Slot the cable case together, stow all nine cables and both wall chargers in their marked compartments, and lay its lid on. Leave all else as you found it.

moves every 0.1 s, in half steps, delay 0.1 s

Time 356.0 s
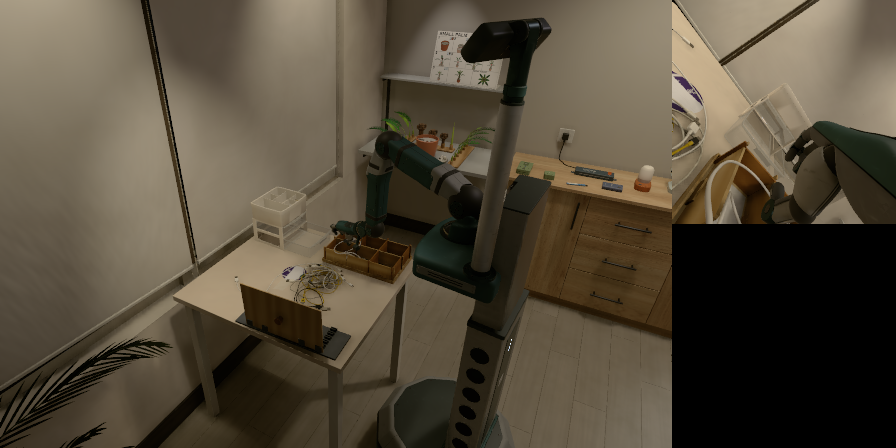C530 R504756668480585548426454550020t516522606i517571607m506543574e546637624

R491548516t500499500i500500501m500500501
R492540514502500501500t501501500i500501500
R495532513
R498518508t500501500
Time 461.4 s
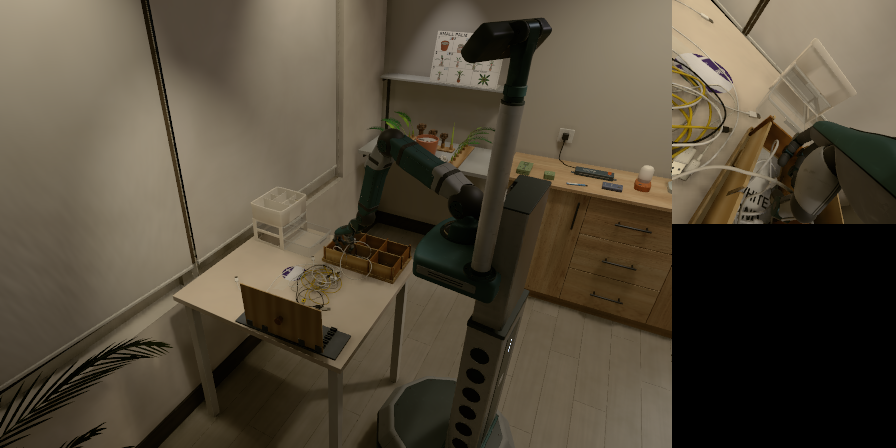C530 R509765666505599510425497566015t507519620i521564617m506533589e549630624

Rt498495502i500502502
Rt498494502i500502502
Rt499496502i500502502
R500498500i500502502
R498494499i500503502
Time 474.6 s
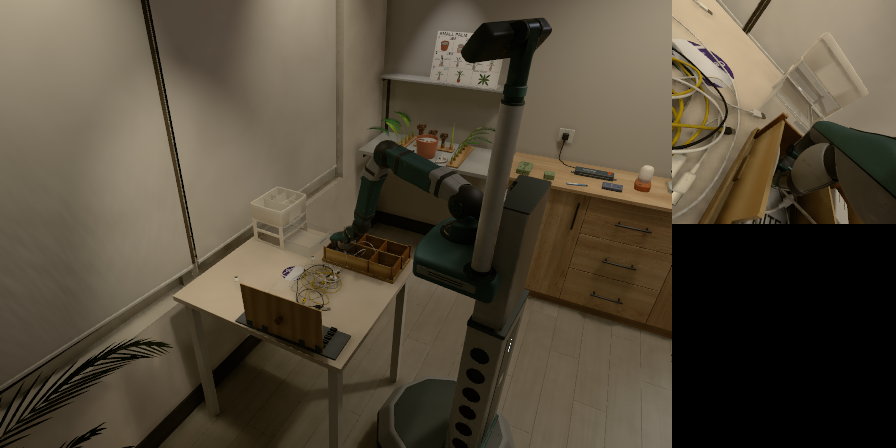C530 R504774670502599514424492565000t515539625i524546624m507549627e546641625

hold
hold
hold
Rt501507497i500501500m499497497
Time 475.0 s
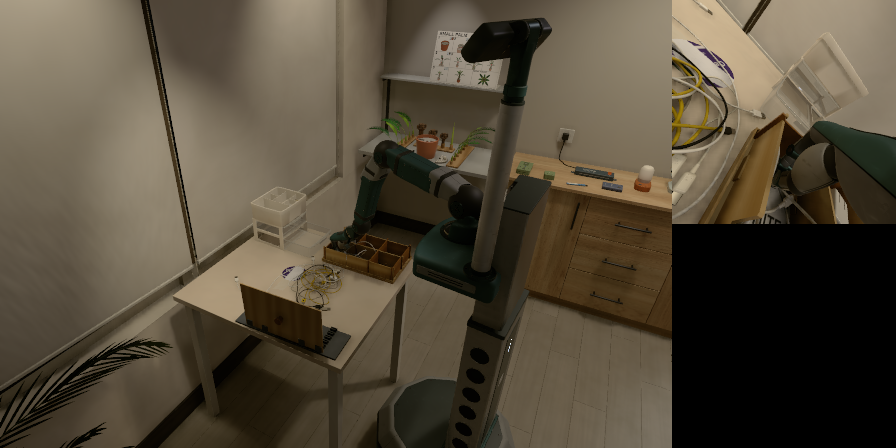C530 R504774670502599514424492565000t515539625i524546624m507549627e546641625

Rt500499499i501510503m500506499
Rt500492499i501515502m500512499
Rt500490500i501514501m500511499
Ri500514499m500513500
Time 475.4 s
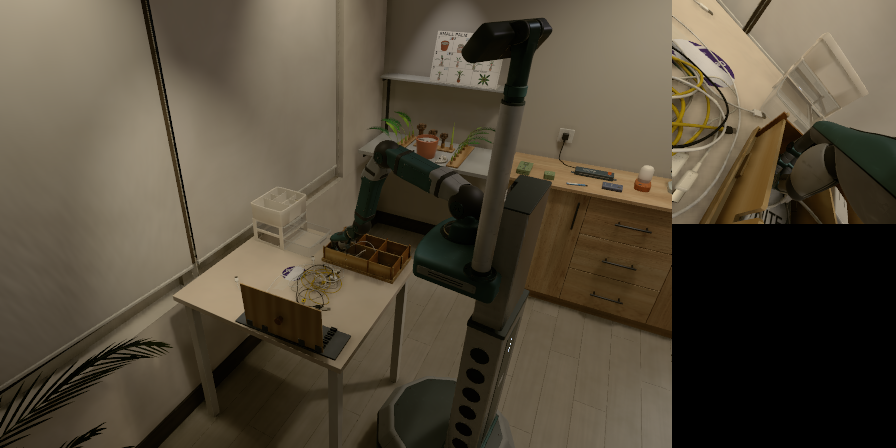C530 R504774669502599514425492565008t515534624i524557626m507556624e546641625

Ri500512498m499512501
Rt500499500m499510501
Ri500505499m500508501
Ri500498501
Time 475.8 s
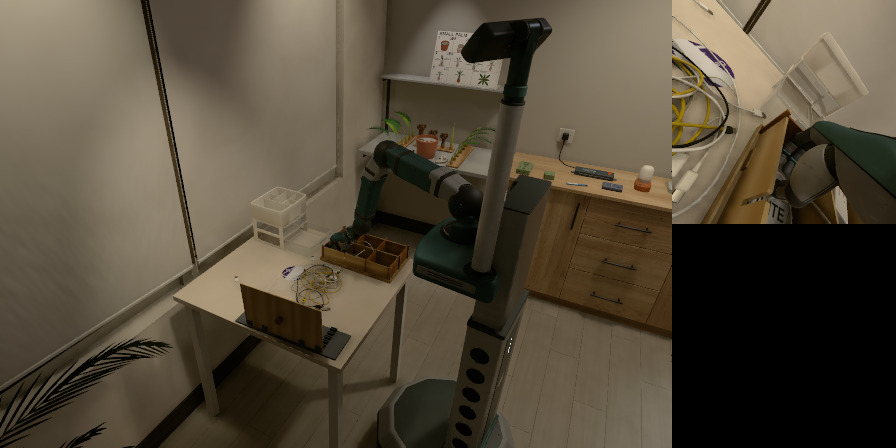C530 R504774669502599514425492565021t515530625i524568624m506565625e546641625

Ri500496502m500503501
R497498501i500496501m500502501
Ri500497500
R497496501m501500500
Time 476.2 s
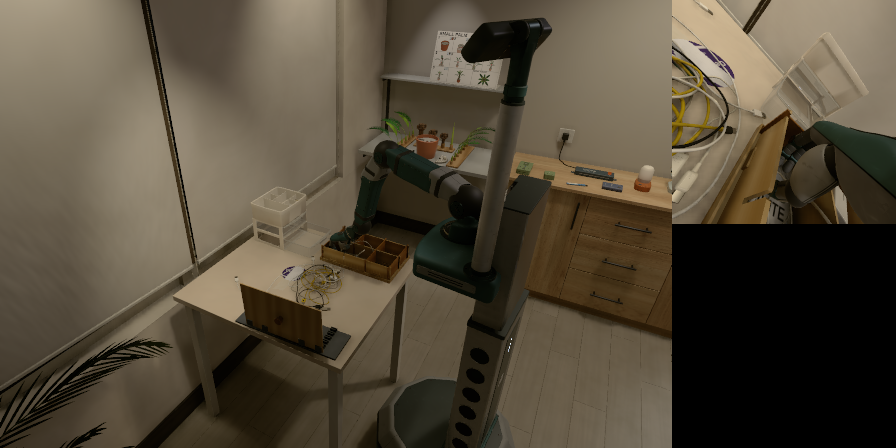C530 R504774669501599514425492565021t515530625i524564625m506567626e546641625

R499492502
R499488502m501499500
R499486502
R497486501m500499500
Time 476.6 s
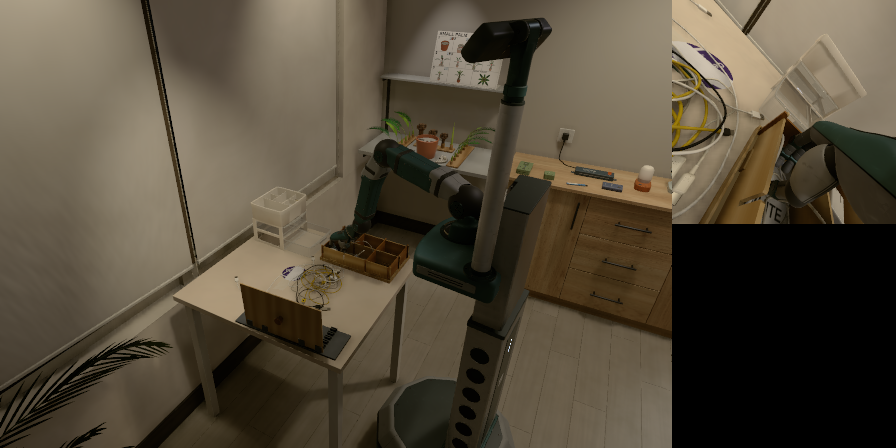C530 R504773670501599514425492565019t515530625i524563625m507565625e546640625

R500486500
R500476500
R500462500
R500448500m500499500
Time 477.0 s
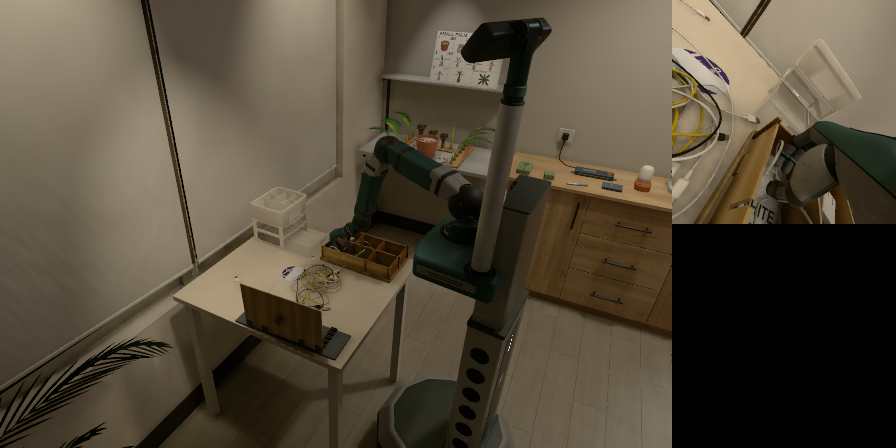C530 R504767670502599514424492565019t515530625i524563625m507564625e547634624

R500436500
R500424500
R500412500
R500404500
